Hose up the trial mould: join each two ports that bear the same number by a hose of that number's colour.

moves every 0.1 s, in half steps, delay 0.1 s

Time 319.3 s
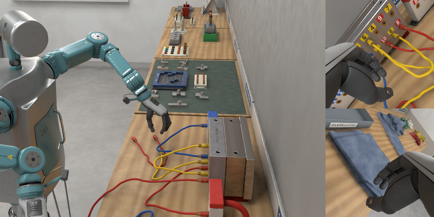C523 R428685464500600500526500403027t515526624i521568625m504568625e357609465 L495696655500600500404500530024t515473625i521434626m504433625e429624717

L500530500
L500562500e513532493
L500582500e518546489
L502588501
L500592500
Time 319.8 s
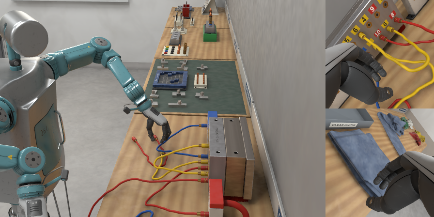C523 R428685464500600500526500403027t515526624i521568625m504568625e357609465 L495712655500600500404500529024t515473625i521434626m504433625e432632715

L500592500
L499586502
L500580500
L500566500
L500552500e511526485
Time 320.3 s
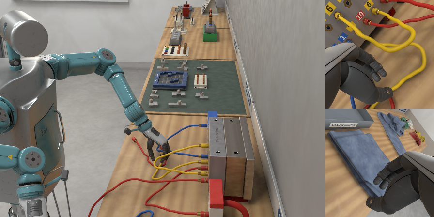C523 R428685464500600500525500403027t515526624i521568625m504568625e357609465 L495734655500600500404500530024t515473625i521434626m504433625e436644711

L500544500
L499538502
L500524500
L500508500
Li500499500
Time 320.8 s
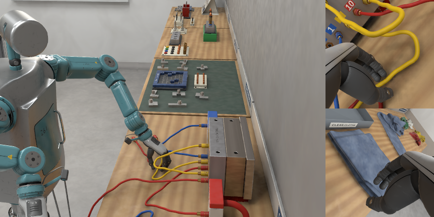C523 R427685464500600500525500403027t515526624i521568625m504568625e357609465 L495741655500600499404500529024t515473625i521434626m504433625e437648709

Lt500496500i500504500m500502500
Lt500494500i500506500m500505500
hold
Lt501493499i500506499m500505500
Lt501492499i500506500m500505500
Li500505500m500505500
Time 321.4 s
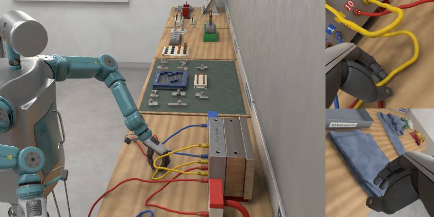C523 R427685464500600500526500403027t515526624i521568625m504568625e357609465 L495741655500600500404500530015t515470625i521441625m504439625e437648709

Li500505500m500505500
Lt500494500i500506500m500505500
Lt500494500i500506500m500505500
Lt500493500i500507499m500505500
Lt500496499i500504499m500506499
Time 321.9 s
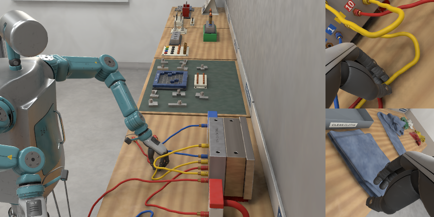C523 R427685464500600500525500403027t515526624i521568625m504568625e357609465 L495741655500600499404500530007t515467626i521447626m504445626e437648709

Lm500507499
Lm500506499
Lt502477493i498513495m500506496
L495506503502500501500t504462484i497522489m501510493
Lt506452475i496529484m501514491
